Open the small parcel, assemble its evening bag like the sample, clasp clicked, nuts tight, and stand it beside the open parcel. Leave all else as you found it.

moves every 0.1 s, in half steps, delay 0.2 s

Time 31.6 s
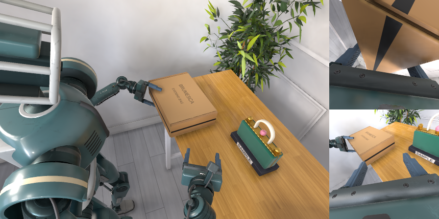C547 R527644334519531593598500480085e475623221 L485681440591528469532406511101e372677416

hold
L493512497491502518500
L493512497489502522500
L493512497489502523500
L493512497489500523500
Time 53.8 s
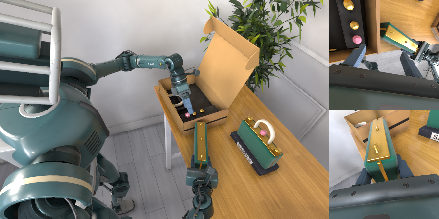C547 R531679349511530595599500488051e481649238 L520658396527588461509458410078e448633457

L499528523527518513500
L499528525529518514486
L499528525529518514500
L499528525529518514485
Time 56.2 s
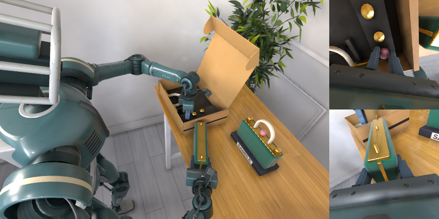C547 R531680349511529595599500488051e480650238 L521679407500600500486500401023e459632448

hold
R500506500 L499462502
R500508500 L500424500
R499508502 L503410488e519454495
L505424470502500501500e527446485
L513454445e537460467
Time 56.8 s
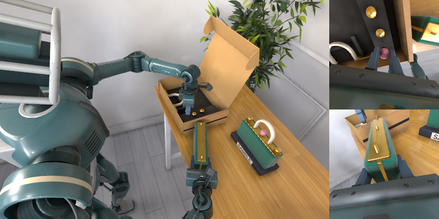C547 R531680349511528595599500488051e480650238 L521666406501600499486499401023e461626448

L518482423
L519498413500498500500
L522502412
L522504412498498499500
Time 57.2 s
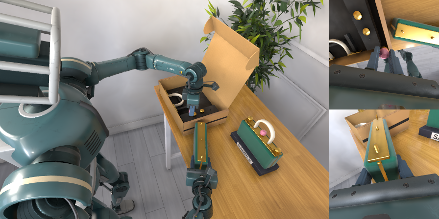C547 R531680349511529595599500488052e480650238 L525660391500600500487500401023e470621438

L521504409498496499500
L521504409
L519504415500498500500
L512502449
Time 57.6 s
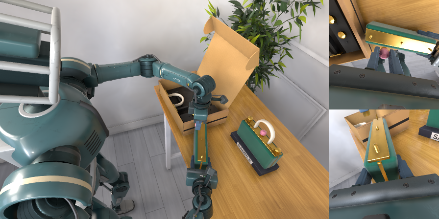C547 R531680349512529595599500488052e480650238 L530661372500600500489500401023e478620423

L505500483
hold
hold
L502506501
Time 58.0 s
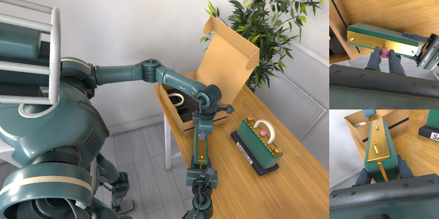C547 R532680349512529595599500488052e481650238 L532661365500600500489500401023e481619417

L504512501
L506516502
L506516500
L504514500
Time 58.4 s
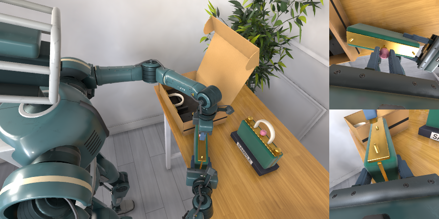C547 R532680349512529595599500488052e481650238 L533663365500600500489500401023e480620417

L500510500
L500508500
L499508502
hold
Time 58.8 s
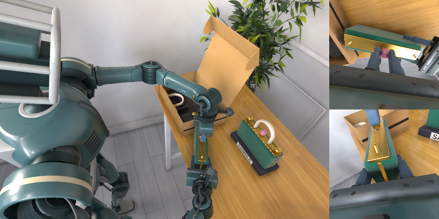C547 R532680349512529595599500488051e481649238 L533666365501600500489500401023e480621417

hold
L500500500
hold
hold
L500504500
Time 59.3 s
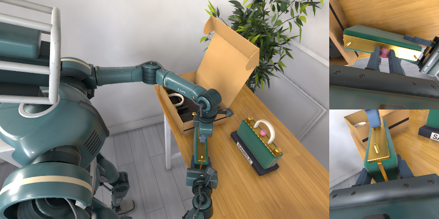C547 R532680349512529595599500488051e481650238 L533666365500600500489500401023e480622417

L500508500
L500510500
L500514500
L500518500
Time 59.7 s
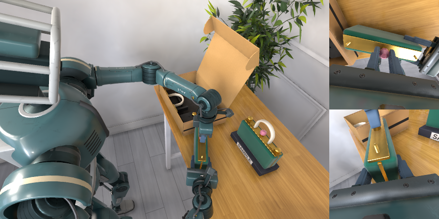C547 R532680349512529595599500488052e481650238 L533667365501600500489500401023e480622417

L499522502
L499526502
L499530502
hold
hold
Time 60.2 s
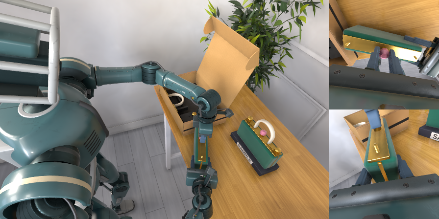C547 R532680349512529595599500487051e481650238 L533667365501600500489500401023e480622417

L499522502
L499516502
L499508502
L499502502
L499498502
hold
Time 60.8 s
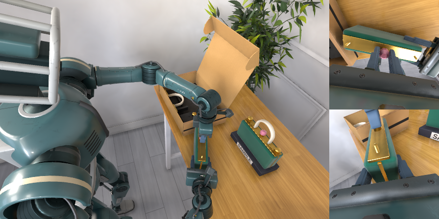C547 R531680349512529595599500488052e481650238 L533667365501600500489500401023e480622417

L500496500
hold
hold
L502496501500500500512
hold
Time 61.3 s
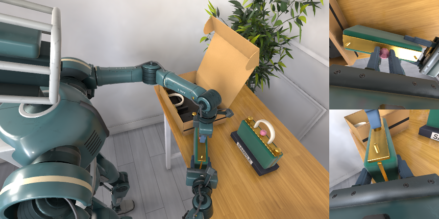C547 R531680349512529595599500488051e481650238 L533667365500600500489500401023e480622417

L500498500
hold
L499488502500500500540
L499462504500500500540
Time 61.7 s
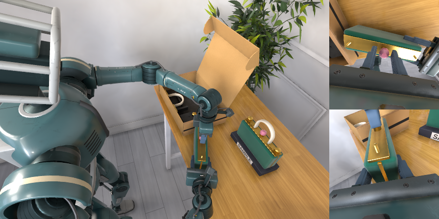C547 R531680349512529595599500488051e481650238 L533666365500600500489500401035e480621417

L492452520500496500540
L483466549500490500540
L476486577500486500540e476488572
L472502588499484502540e464490585
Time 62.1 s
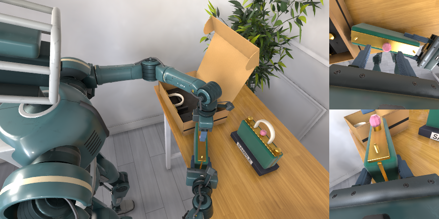C547 R532680349512529595599500488051e481650238 L531658370501600500493500400070e479618422

L469508593499484502500e458498584
L469510593500484500500e455512577
L470510591500482500500e450512573
L470508591500482500500
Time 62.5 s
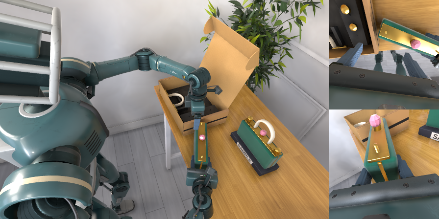C547 R532680349512529595599500488051e481650238 L524659390501600500505500400106e470618439

L468508591499484502500
L468510593501484503500
L470512591502484501500
L471512590500484500500
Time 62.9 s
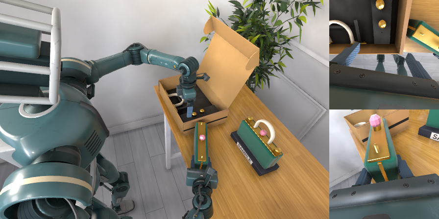C547 R532680349512529595599500488051e481650238 L516661409500600500518500402110e458619453

L471516590500484500500
L470520591500486500500
L471524590502486501500
L472526588500488500500
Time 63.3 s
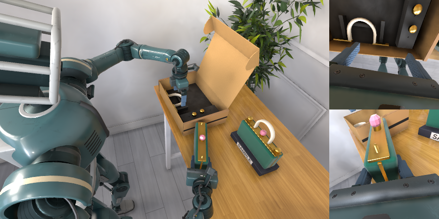C547 R532680349512529595599500488051e481649238 L509664429501600500529500404110e444620463

L477522568500490500500
L489512534
hold
hold
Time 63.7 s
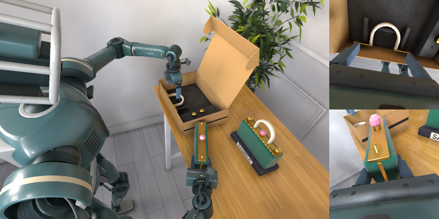C547 R532680349512530595599500488051e481649238 L504669442501600500536499407110e434620467

hold
hold
L501528496
L502556494499498502500
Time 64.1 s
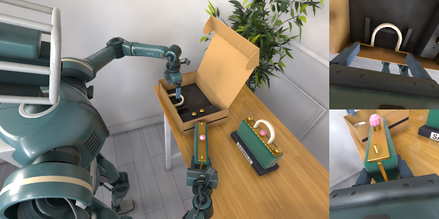C547 R532680349512529595599500488051e481650238 L504669442501600500536500407110e434620467

L502568494
L501562496500498500500
L501550496
L501538498
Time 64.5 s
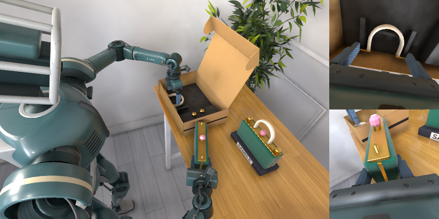C547 R532680349512529595599500488051e481649238 L504681441500600500537500407110e434625466

L501520498
hold
hold
L502500501500500500460
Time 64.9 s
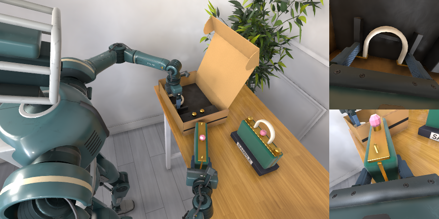C547 R532680349512529595599500487051e481649238 L504686441500600500537500407110e435627466

L502500501500500500460
L500500500500500500460
L500500500500500500460
L500500500500500500460
L500500500500500500490
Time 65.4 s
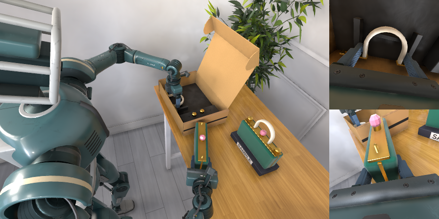C547 R532680349512529595599500488051e481649238 L504686441500600500537500407092e435627466

L500500500500500500490
L500500500500500500490
hold
hold
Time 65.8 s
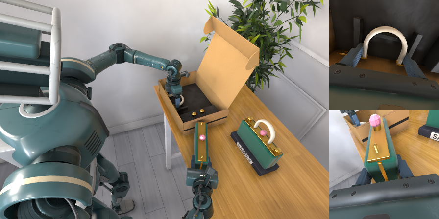C547 R532680349512530595599500488051e481649238 L504686441500600500537500407091e435627466

hold
hold
L500456500
L499414502501500498500
L500400500500504496500e494464509
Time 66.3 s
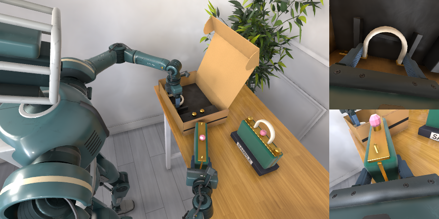C547 R532680349512529595599500488051e481649238 L504686441499600500537500407091e435626466

L503412499497508490500e490466509
L506434496494514483500
L507458494493520476500
L507474492491522473500
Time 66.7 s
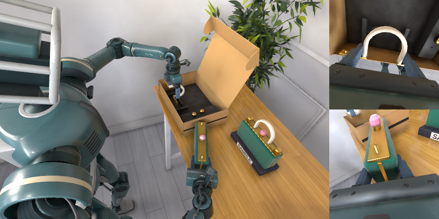C547 R532680349512529595599499488051e481649238 L505665441506600499533497406091e432619468

L508480490492524471500
L508484490492524471500
L508486490492522471500
L507486492492522471500
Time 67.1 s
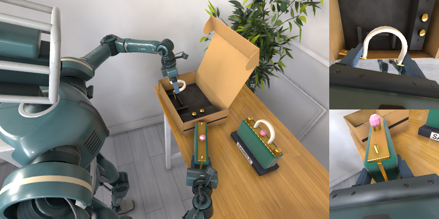C547 R532680349512529595599500488051e481649238 L507660439525596491514487402091e423618471

L507488492491524473500
L508488490491524473500
L506490490492522471500
L504488489490522470500
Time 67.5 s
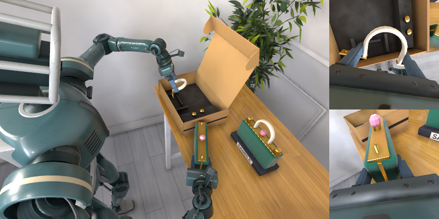C547 R532680349512530595599500488051e481649238 L508657437542588480494481402091e414617472

L504488489490524470500
L506490490492524471500
L505492487492522471500
L505490487492522471500
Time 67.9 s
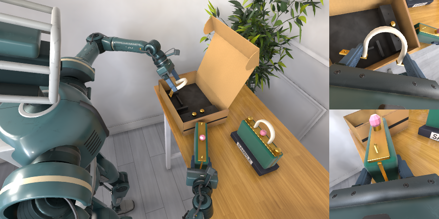C547 R532680349512530595599500488051e481649238 L510655435556576466472479406091e406616473

L504490484490522470500
L505490483491522468500
L506490481493522469500
L506488479493522469500
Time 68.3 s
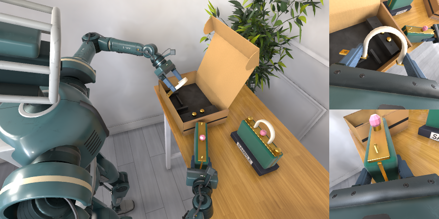C547 R532680349512530595599500487051e481649238 L511653431565560453453482413091e402616473

L506488474491520468500
L505490470492516467500
L509490461492514465500
L515492441492506467500
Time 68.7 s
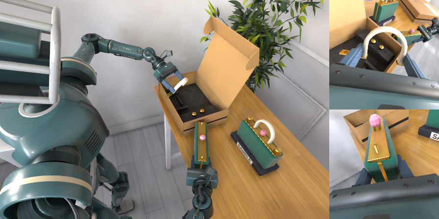C547 R532680349512530595599500488051e481649238 L512650427569541440438491422091e402618472

L521494425492494471500e523532496
L525498411493480480500e535532494
L527500405493472486500e552526493
L527498405493468486500e571522489
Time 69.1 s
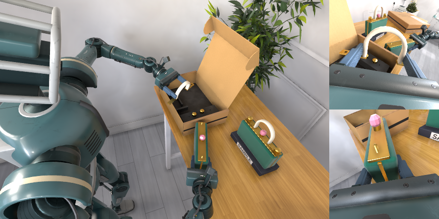C547 R532680349512530595599500488051e481649238 L517649413576522439437502422091e407624472

L528502408494466489500
L527502410494468489500
L528504414493468491500
L526504412493466491500
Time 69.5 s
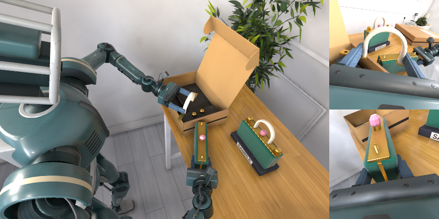C547 R532680349512530595599500488051e481649238 L523650393590512457457503410091e425632467

L526504413493466491500
L526510418493468491500
L526518429493472491500
L524532456496484494500
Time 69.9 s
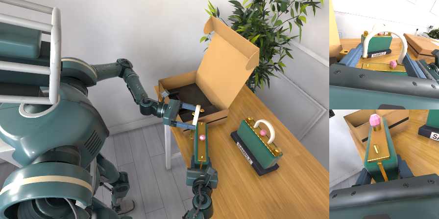C547 R532680349512530595599500488051e481649238 L529651373598504479479502402091e446650449

L520540482498494499500
L512528496
L504510500500500500500
hold
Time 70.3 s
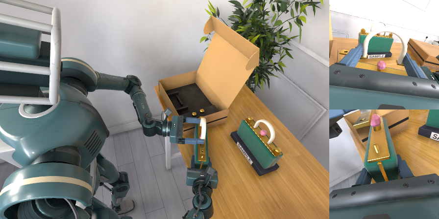C547 R532680349512530595599500488051e481649238 L534658365599500490490500401091e450658439

hold
L502504501
L501510498501502498500
L501514498
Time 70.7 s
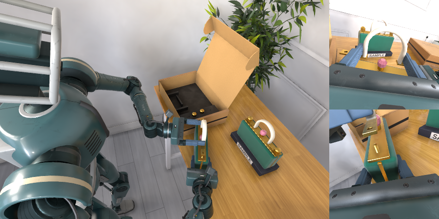C547 R532680349512530595599499488051e481649238 L534659365599500490490500401091e450658439

L500514500
L500512500
L501512498
L501512498
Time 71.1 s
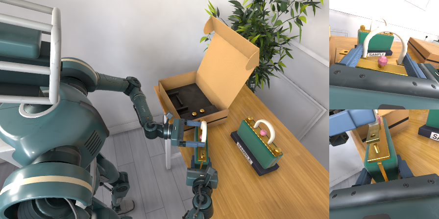C547 R532680349512530595599500488051e481649238 L534661365599499489489501401091e449659439

L500514500
L500514500
hold
hold
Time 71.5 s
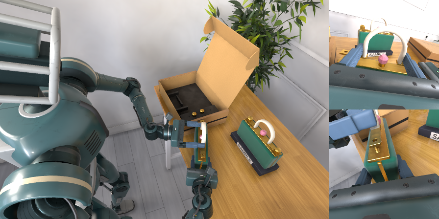C547 R532680349512530595599500487052e481649238 L534662365599497489489502401091e449659438

L500508500
L500502500
L500496500
L500490500
L500490500498500499500
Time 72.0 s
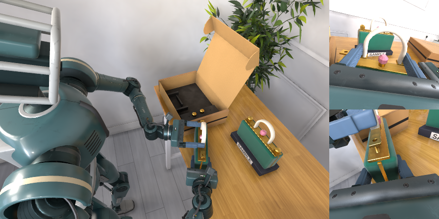C547 R532680349512529595599500487051e481650238 L534662365599499489489501401091e449659439

L500496500
hold
hold
L500502500
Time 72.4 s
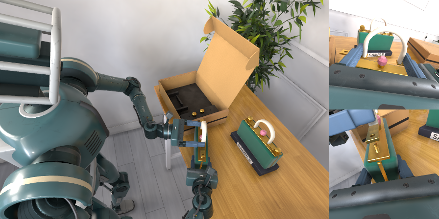C547 R532680349512529595599500488051e481650238 L534660365599499489489500401091e450659439

L500504500
L501508498
L501510498
L500512500
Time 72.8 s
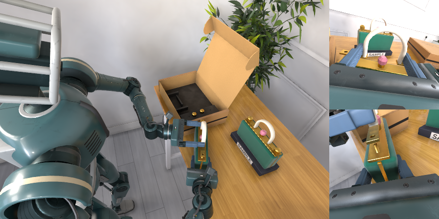C547 R532680349512529595599500487051e481650238 L534661365599499489489500401091e449659439

L500512500
L500508500500502500500
hold
hold
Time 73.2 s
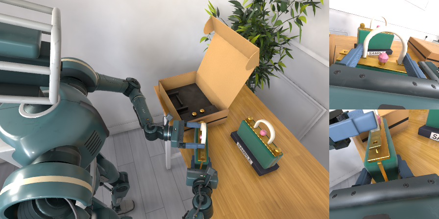C547 R532680349512529595599500488051e481650238 L534663365599499489489500401091e449660438

hold
L502504501
L502508501
L500510500
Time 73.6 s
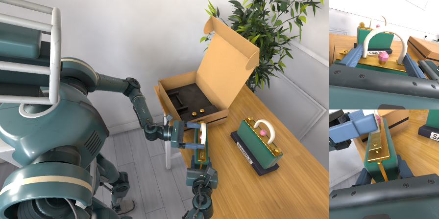C547 R532680349512529595599500487051e481649238 L534664365599499488488500401091e449660438

L500508500500500500513
L502506501
hold
hold
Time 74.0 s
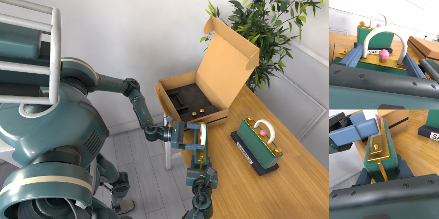C547 R532680349512529595599500487051e481649238 L534665365599499488488500401097e448660438

hold
hold
L474490507500502500505e492492516
L452480513500506500506e480484535
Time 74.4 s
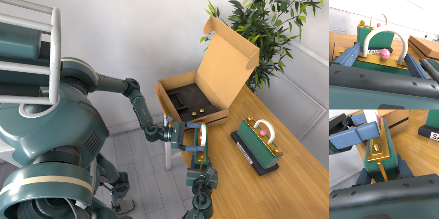C547 R532680349512529595599499488051e481649238 L535666365599499488488500401104e448660438

L461478523504518501500
L481480527505530504500
R497506501 L496482531504536506500
L505482530504538506500
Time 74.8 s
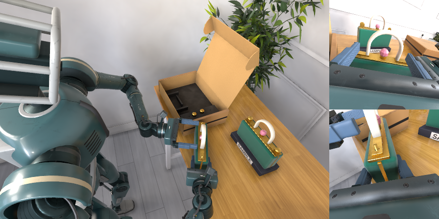C547 R532680349512530595599499488051e481649238 L527662368598500479479501402110e443653449

L507484531505538504500
L507486531507536505500
L505484532507536505500
L505484530504538506500
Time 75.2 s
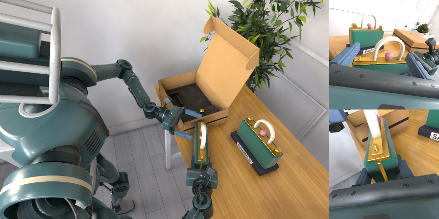C547 R532680349512529595599499488051e481649238 L528658375588505453453502412110e436641461

L505488532505538509500
L505490536509534510495
L504492538511530515500
L504492538513526522489
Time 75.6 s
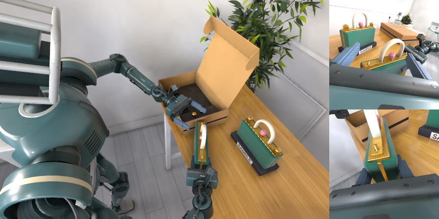C547 R532680349512530595599500488051e481650238 L529655382572512432431502428110e430640463

L505496536515516527500
L504502534520506532492
L505506530522498532500
L506506528521492530493
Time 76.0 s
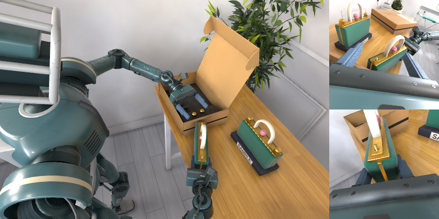C547 R532680349512530595599500488051e481649238 L530653390557530424421494439093e433629466

L504508523521488530500
L504508523521486530492
L503508520521486528500
L503510520521484528493
